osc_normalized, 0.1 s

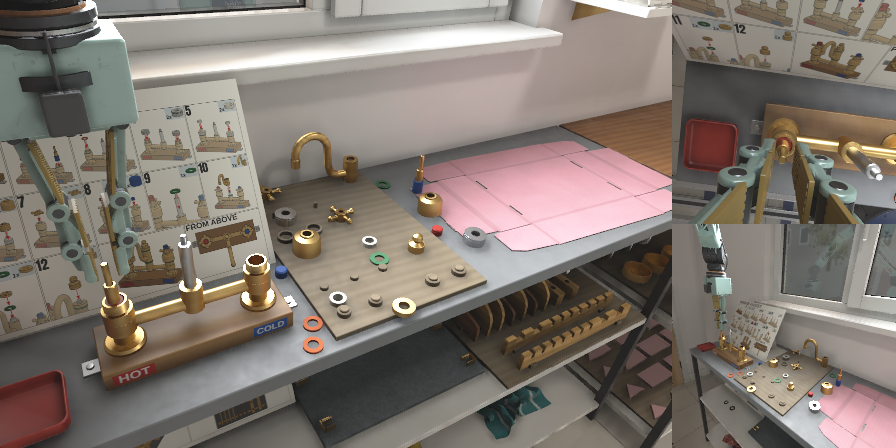R 616 618 948, 0 0 -100, 0 -100 0, 20. Camera 109 617 1303, 71 -42 -56, -48 -87 5

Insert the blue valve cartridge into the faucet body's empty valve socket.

[0.016, -0.049, 0.061, 0.000, 0.000, 0.000, 0.77]
